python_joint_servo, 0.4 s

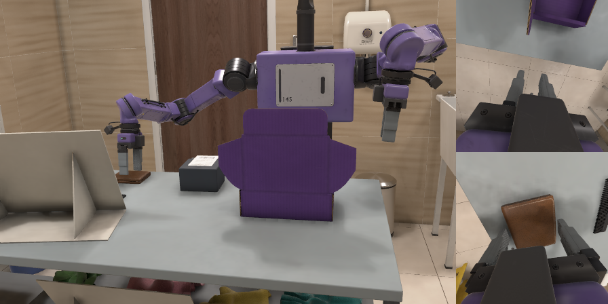R joints 149 127 45 108 -77 -118 -57, 359 -570 35, 17 0 -99, 98 -4 17, 94. L joints 116 26 62 56 -23 -107 -33, 636 215 224, 0 -9 -100, -100 4 0, 30. Torso joints 726. Base. Camera 1769 61 493, -94 -20 -26, -19 98 -4
right.servo_j([2.599, 2.219, 0.778, 1.884, -1.348, -2.057, -0.997])
right.gripper.move(0.094)
left.servo_j([2.018, 0.451, 1.081, 0.978, -0.406, -1.867, -0.584])
left.gripper.move(0.030)
torso.move(0.726)
base.move(0.000, 0.000, 0.000)

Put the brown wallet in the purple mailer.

right.servo_j([2.627, 2.059, 0.623, 1.760, -1.288, -2.029, -0.955])
left.servo_j([2.018, 0.450, 1.081, 0.977, -0.406, -1.866, -0.584])
base.move(0.000, 0.000, 0.001)
